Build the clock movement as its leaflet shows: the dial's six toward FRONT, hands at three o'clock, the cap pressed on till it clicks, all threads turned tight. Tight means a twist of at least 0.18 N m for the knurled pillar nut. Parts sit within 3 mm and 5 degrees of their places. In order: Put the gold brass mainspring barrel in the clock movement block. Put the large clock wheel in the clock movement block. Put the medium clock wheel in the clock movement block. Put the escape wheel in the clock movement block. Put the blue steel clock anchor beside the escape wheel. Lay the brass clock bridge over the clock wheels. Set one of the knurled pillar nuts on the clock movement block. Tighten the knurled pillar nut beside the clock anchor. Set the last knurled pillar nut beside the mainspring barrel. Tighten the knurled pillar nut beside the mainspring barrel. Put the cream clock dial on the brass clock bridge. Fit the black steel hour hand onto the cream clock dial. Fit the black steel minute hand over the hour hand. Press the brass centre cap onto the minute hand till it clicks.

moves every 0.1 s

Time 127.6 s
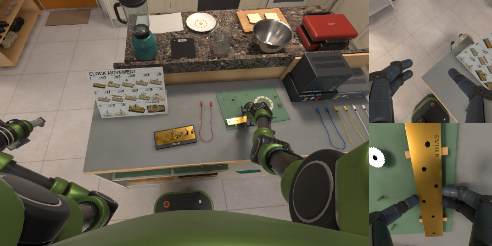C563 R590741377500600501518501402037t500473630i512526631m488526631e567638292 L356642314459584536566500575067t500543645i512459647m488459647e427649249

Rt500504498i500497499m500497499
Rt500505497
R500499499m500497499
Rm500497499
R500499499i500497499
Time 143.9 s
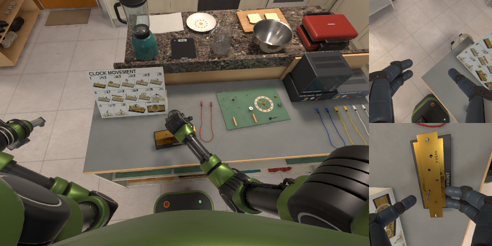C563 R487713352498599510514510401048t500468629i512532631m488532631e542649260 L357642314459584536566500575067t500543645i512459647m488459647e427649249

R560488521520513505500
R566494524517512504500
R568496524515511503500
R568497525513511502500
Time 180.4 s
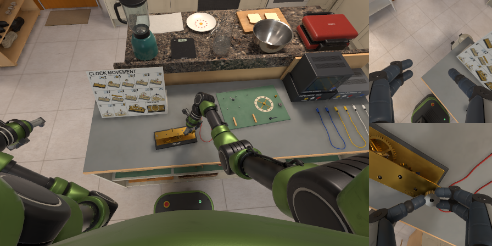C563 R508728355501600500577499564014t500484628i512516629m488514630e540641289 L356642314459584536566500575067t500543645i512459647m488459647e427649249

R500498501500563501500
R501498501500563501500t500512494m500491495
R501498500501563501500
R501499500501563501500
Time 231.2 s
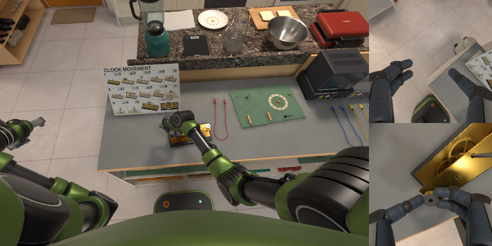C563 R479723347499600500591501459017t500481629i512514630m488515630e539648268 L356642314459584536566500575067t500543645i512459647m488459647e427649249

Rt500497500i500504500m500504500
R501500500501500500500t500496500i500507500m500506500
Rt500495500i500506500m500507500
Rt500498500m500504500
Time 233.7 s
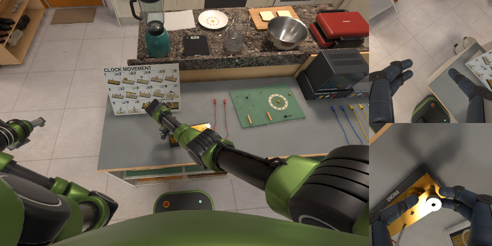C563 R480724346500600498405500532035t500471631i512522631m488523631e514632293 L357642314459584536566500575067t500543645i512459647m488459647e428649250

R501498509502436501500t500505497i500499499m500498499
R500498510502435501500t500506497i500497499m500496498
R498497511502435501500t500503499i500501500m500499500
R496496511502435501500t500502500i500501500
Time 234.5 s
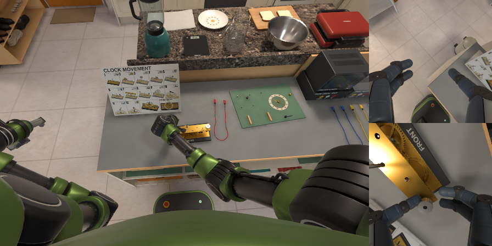C563 R480724347501600498467499405030t500475630i512522630m488522631e531646270 L357642313459584536566500575067t500543645i512459647m488459647e427649248

R498499499501440502500
R495500500502450502500
R494500499502469502500t500507498
Rt500509497
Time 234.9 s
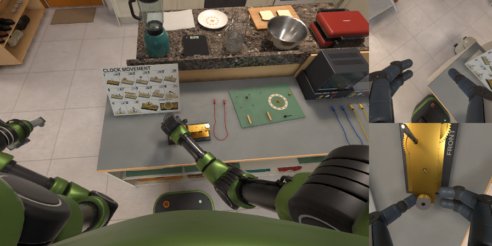C563 R479723348501600500528500404035t500471632i512522630m488522631e536648265 L356642313459584536566500575067t500543645i512459647m488459647e426649248

Rt500510496
Rt500510496
Rt500511495
Rt500512495
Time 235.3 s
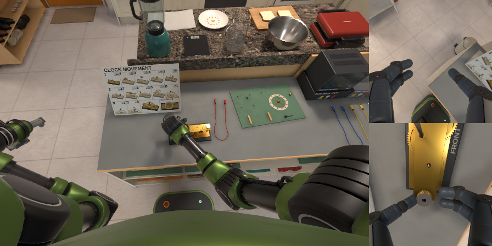C563 R479723348500600501531501405034t500472631i512522630m488522631e538648265 L357642313459584536566500575067t500543645i512459647m488459647e428649248

Rt500505497i500495500m500495500
Rt500503498
Rt500502498m500495500
Rt500502498i500495500m500495500
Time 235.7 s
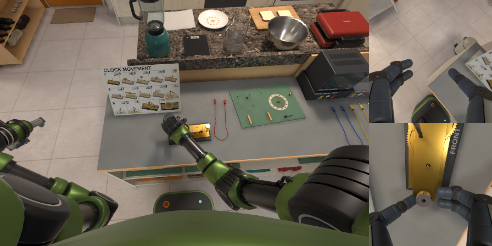C563 R479723348500600501531501405031t500470631i512518630m488518631e537648265 L357642313459584536566500575067t500543645i512459647m488459647e427649248

Rt500502498i500495500m500495500
Rt500497500i500495500m500495500
Ri500495500m500495500
Ri500495500m500495500
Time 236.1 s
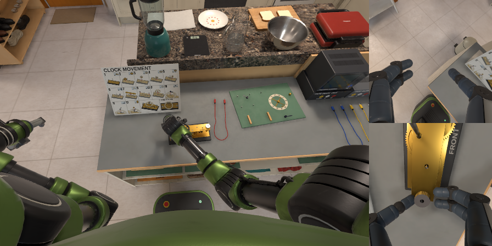C563 R479723348500600501531501405030t500466631i512513630m488513631e537648265 L356642313459584536566500575067t500543645i512459647m488459647e427649249

Ri500495500m500495500
Ri500495500m500495500
Ri500495500m500495500
Rt500502500i500500499m500499500
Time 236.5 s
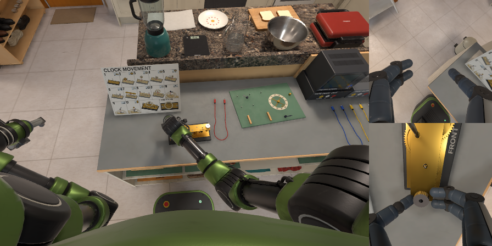C563 R479723348500600501531501405025t500465631i512507631m488507631e538648265 L356642314459584536566500575067t500543645i512459647m488459647e427649249

Rt500507498i500498498m500498498
Rt500513496i500496497m500495496
Rt500517493i500492495m500492494
hold
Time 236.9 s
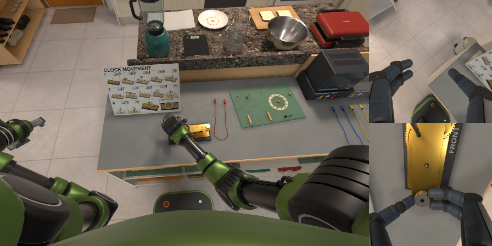C563 R479723348500600501531501405017t500469630i512504628m488503628e537648265 L356642314459584536566500575067t500543645i512459647m488459647e427649248

Rt500516492i500492497m500493497
hold
R502499496500509500500
R503500496499527500500
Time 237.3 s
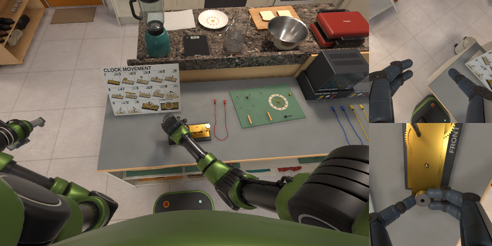C563 R479723348500600500530500405016t500470630i512502628m488502628e537648265 L357642313459584536566500575067t500543645i512459647m488459647e427649248

R504500496499545500500
R505500496500557499500
R502499499500498500500
hold
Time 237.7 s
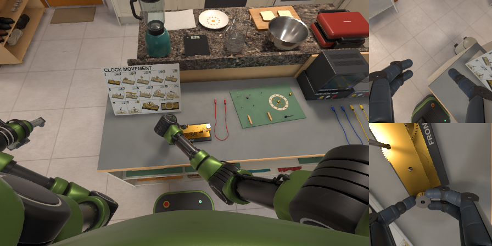C563 R479724347500600498485498401014t500470629i512500628m488501628e533646268 L357642313460584536566500575067t500543645i512459647m488459647e429649248

hold
hold
hold
hold
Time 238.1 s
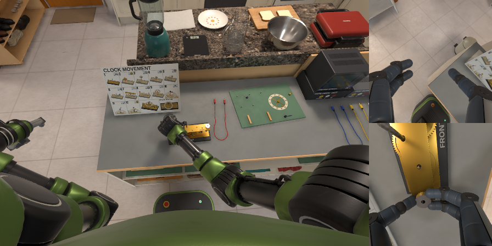C563 R478723348499600498507498400013t500470629i512500628m488501628e534647267 L356642313459584536566500575067t500543645i512459647m488459647e427649248

R500499499500500500500
hold
hold
Rt500513494m500493496
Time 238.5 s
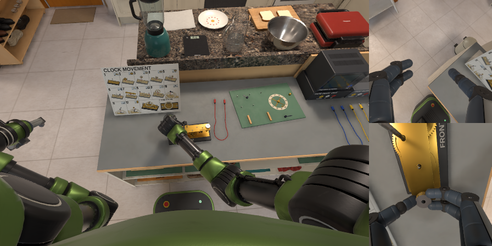C563 R478723348500600498507498400013t500471629i512501628m488501628e534647268 L356642313459584536566500575067t500543645i512459647m488459647e427649249

hold
R501499499
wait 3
Rt500508497i500497498m500496497
Rt500501500i500499500m500499500
Rt500499500i500501500m500501500
Rt500498500i500502500m500502500
Rt500497502i500504500m500504500
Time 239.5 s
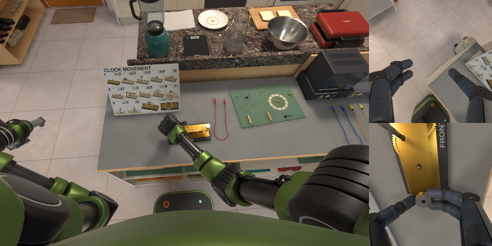C563 R478723348500600498507498400017t500469629i512502628m488503628e534647268 L356642314459584536566500575067t500543645i512459647m488459647e427649249

Rt500497503i500504500m500504500
Rt500497503i500504500m500504500
Rt500498501m500502500
R501500499501496500500t500500499i500505501m500505501
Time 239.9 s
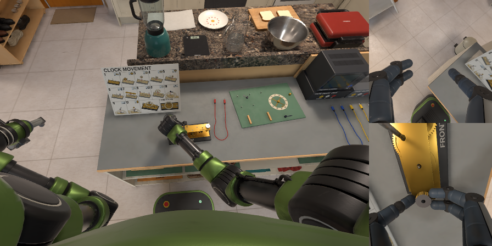C563 R478723348500600498507498400024t500465632i512506628m488507628e534647268 L356642314459584536566500575067t500543645i512459647m488459647e427649249

R501499499502487500500t500502497i500509501m500509501
R501498499503482500500t500503498i500514502m500513502
R501498499502486500500t500505498m500511501
Rt500505499i500508501m500508501
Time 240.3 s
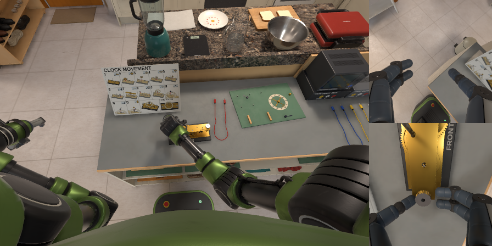C563 R478723348500600500522500402032t500468630i512516630m488516630e536648266 L356642314459584536566500575067t500543645i512459647m488459647e427649249

Rt500505500
Rt500505500
Rt500505499
Rt500501499i500495500m500496500
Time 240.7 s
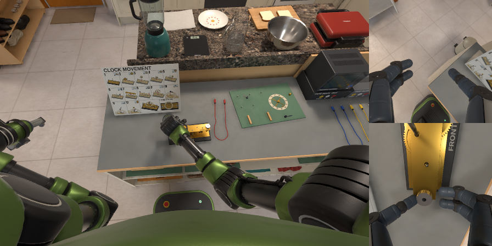C563 R478723348500600501525501403034t500471630i512522630m488522630e536648266 L356642314459584536566500575067t500543645i512459647m488459647e427649249

Rt500499499
hold
Ri500495500m500496501
Ri500495500m500496501
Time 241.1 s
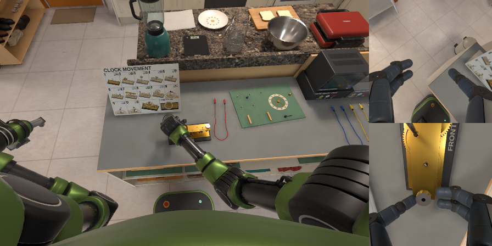C563 R478723348500600501525501403031t500469630i512516630m488518630e536648266 L356642314459584536566500575067t500543645i512459647m488459647e427649249

Ri500495500m500495500
Rt500501500i500495500m500495500
Ri500495500m500495500
Ri500495500m500495500
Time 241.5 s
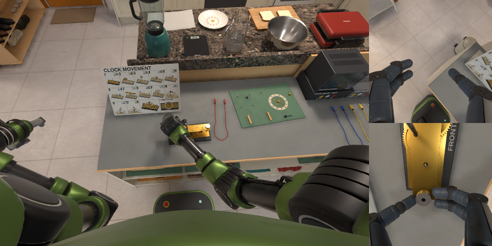C563 R478723348500600501525501403025t500469630i512511631m488512631e536648266 L356642314459584536566500575067t500543645i512459647m488459647e427649249

Ri500495500m500495500
Ri500495500m500495500
Rm500495500
Rt500504499i500499499m500499499
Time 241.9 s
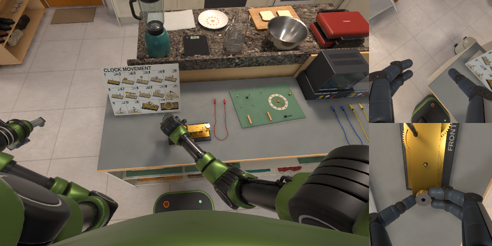C563 R478723348500600501525501403021t500469630i512506631m488507631e536648266 L356642314459584536566500575067t500543645i512459647m488459647e427649249

Rt500508497i500497497m500497497
hold
Rt500508497
R501499498500508500500t500509496i500496497m500498498
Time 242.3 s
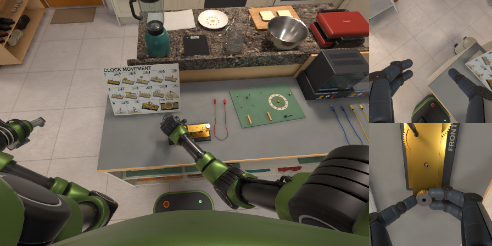C563 R478723348500600501525501403017t500471629i512505630m488504628e536647266 L356642313459584536566500575067t500543645i512459647m488459647e427649248

R502499498500527500500t500510496i500495497m500497499
R502499498500545500500t500511495i500494496m500496498
R503499498500558500500t500512494i500493496m500495497
R504499498501565500500t500513494
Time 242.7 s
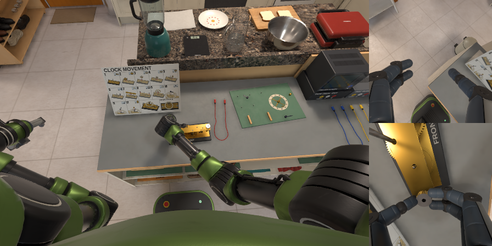C563 R478723348499600500481499402015t500472629i512504629m488504628e532646269 L357642313459584536566500575067t500543645i512459647m488459647e428649248

R506499497501567500500t500514494i500492496m500493496
R507499496500568499500m500492496
R502499498500498500500i500494497m500491495
Rm500490494
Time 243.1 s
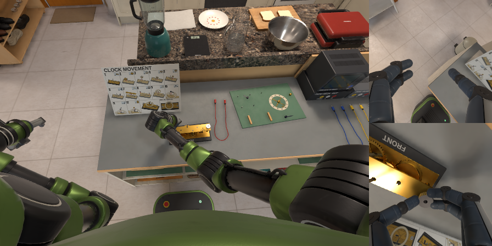C563 R478723348498600500428499431013t500474628i512503629m488505629e524642276 L357642313459584536566500575067t500543645i512459647m488459647e428649248

hold
R503499498
hold
hold
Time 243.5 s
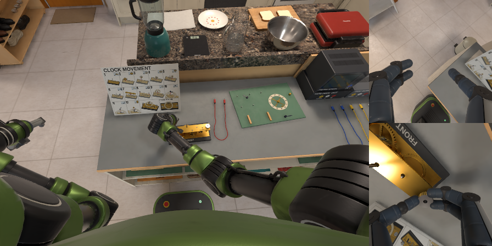C563 R477723349499600500445499416013t500474628i512503629m488505629e526643274 L357642313459584536566500575067t500543645i512459647m488459647e427649248

R501499499
hold
R501499499t500512495i500494497m500490493
hold
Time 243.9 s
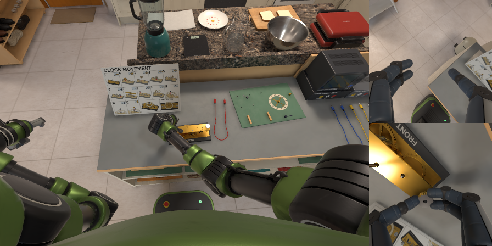C563 R477723349499600500445499416013t500474628i512503629m488505629e526643274 L357642313459584536566500575067t500543645i512459647m488459647e427649249

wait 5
Rt500507497i500497498m500493495
Rt500501500i500499500m500499500
Rt500499500i500501500m500501500
Rt500498500i500502500m500503500
Rt500497500i500504500m500504500
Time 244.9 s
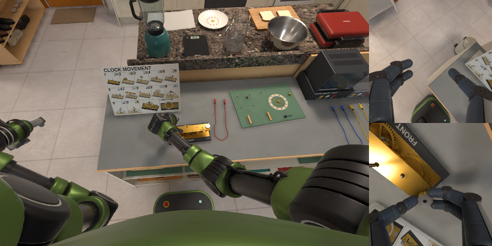C563 R477723349499600500445499416018t500471629i512504629m488507629e526643275 L357642314459584536566500575067t500543645i512459647m488459647e427649249

Rt500496501i500508500m500508500
Rt500495502i500517500m500516501
Rt500498501i500516501m500513501
R502499499500493500500t500502500
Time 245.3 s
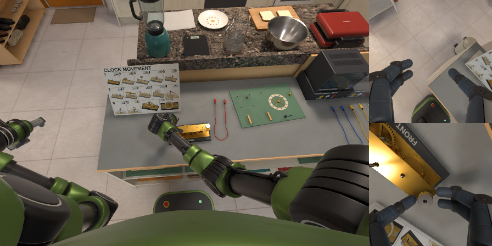C563 R477723349499600500445499416036t500467630i512519630m488520630e526643274 L357642314459584536566500575067t500543645i512459647m488459647e427649249

R503500499500477499500t500505500i500505501
R505500499501462499500t500506500
R505500499501453499500t500507499
R505499499501457500500
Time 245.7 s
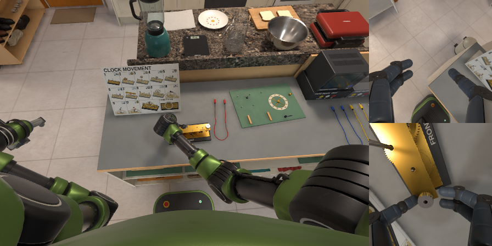C563 R478723349500600500487500401033t500473630i512522630m488522630e531646270 L357642314459584536566500575067t500543645i512459647m488459647e427649249

R503499500501472500500t500505499
Rt500506499
Rt500506499
hold
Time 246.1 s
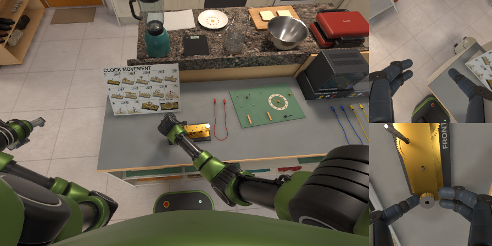C563 R479723350500600500505500400030t500475630i512522630m488522630e534647268 L356642313459584536566500575067t500543645i512459647m488459647e427649248

Rt500505499
hold
Rt500503499i500497500m500497500
Rt500501499i500495500m500495500
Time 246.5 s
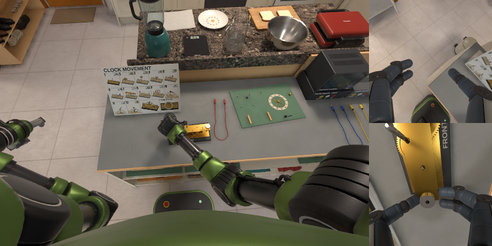C563 R479723350500600501505501400029t500475631i512521630m488521630e534647268 L356642313459584536566500575067t500543645i512459647m488459647e427649248

hold
Ri500495500m500495500
Ri500495500m500495500
Rt500502499i500495500
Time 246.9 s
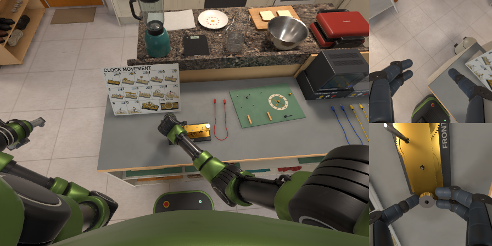C563 R479723350500600501505501400024t500474630i512515630m488515630e534647268 L356642313459584536566500575067t500543645i512459647m488459647e427649249

Ri500495500m500495500
Ri500495500m500495500
Ri500495500
Ri500495500m500495500
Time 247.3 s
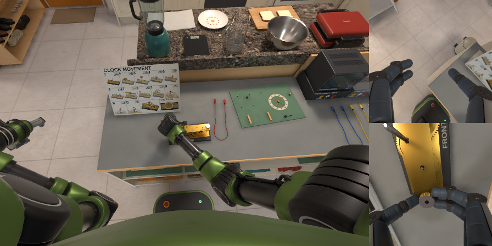C563 R479723350500600501505501400019t500474630i512510631m488510630e534647268 L356642314459584536566500575067t500543645i512459647m488459647e427649249

Ri500495500m500495500
Ri500495500m500501500
Rt500507497i500498498m500498498
Rt500513494i500496496m500494496
R500500498500502500500t500517491i500493494m500490494
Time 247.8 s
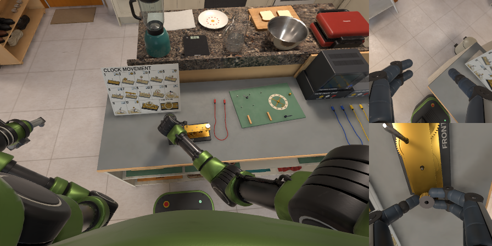C563 R479723350500600500505500400015t500476630i512506629m488509630e534647268 L356642314459584536566500575067t500543645i512459647m488459647e427649249

R501499497500519500500
R501499496500540501500i500494497m500490495
R501499496500555500500
R501499497500562500500i500497499
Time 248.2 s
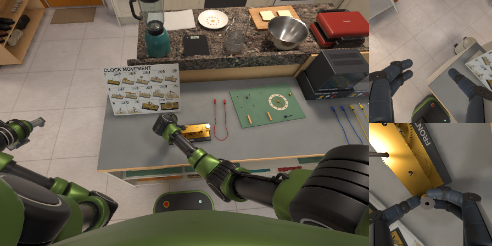C563 R478724349499600500459499409012t500477629i512502627m488509630e530645271 L356642313459584536566500575067t500543645i512459647m488459647e427649248

R502499497500563499500m500489494
R503499497500564499500
R504499497500564499500
R504499496500564499500t500512494i500499500m500487492
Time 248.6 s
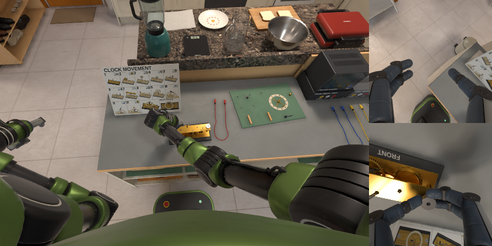C563 R478724349498600501407498463010t500480628i512502627m488512631e520639281 L357642313459584536566500575067t500543645i512459647m488459647e428649248

R505499495499563499500
R505499495499563499500
R505499494498564499500t500509496
R502499498500500500500
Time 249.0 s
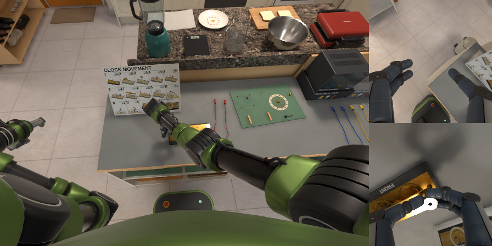C563 R478723349498600501406498534010t500482627i512502628m488514631e513630293 L357642313459584536566500575067t500543645i512459647m488459647e428649248

Rt500507496
R503498497m500481489
hold
Rm500482490
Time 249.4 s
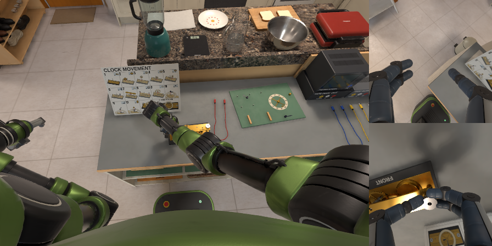C563 R477723350497600501400497510010t500481628i512502628m488513631e514632291 L357642313459584536566500575067t500543645i512459647m488459647e428649249

hold
R501499499500500500500
Rm500482489
hold
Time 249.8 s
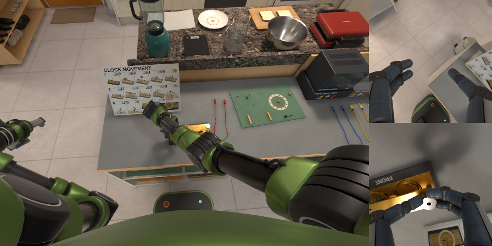C563 R477723350497600501400497509010t500480628i512501628m488512630e514632291 L357642313459584536566500575067t500543645i512459647m488459647e428649248

Ri500500501
hold
R501499499500500500500
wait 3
Rt500506498m500488493
Rt500501500m500497499
Rt500499500i500501500m500501500
Rt500498500i500503500m500502500
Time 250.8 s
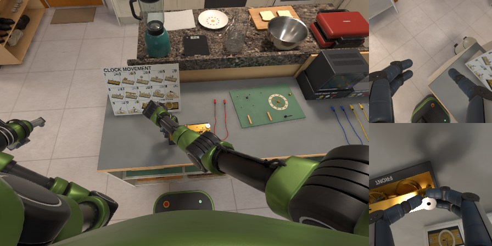C563 R477723350497600501400497509012t500478628i512501628m488514631e513632291 L357642314459584536566500575067t500543645i512459647m488459647e427649249

Rt500497499i500504500m500503499
Rt500495500i500509501m500506500
Rt500493501i500517501m500509500
Rt500496501i500521501m500507500
